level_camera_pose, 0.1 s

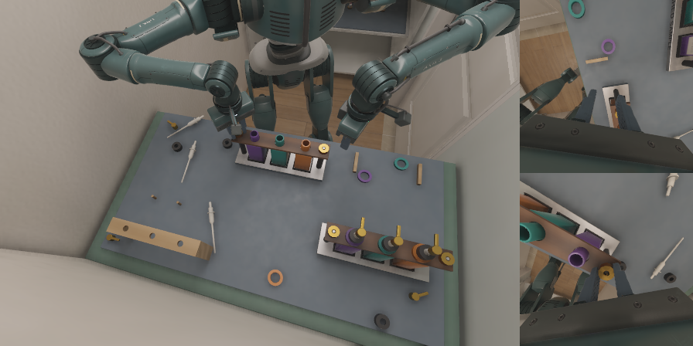R -123 630 407, 0 100 0, -88 0 -48, 25. L 182 603 350, 1 100 0, -61 0 -79, 36. Base. Camera 783, -8 91 40, 100 9 0
R469657352500600500412500452025 L545651337501600500439500421036 B500500500

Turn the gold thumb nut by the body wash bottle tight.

R469657352501600500400501501019
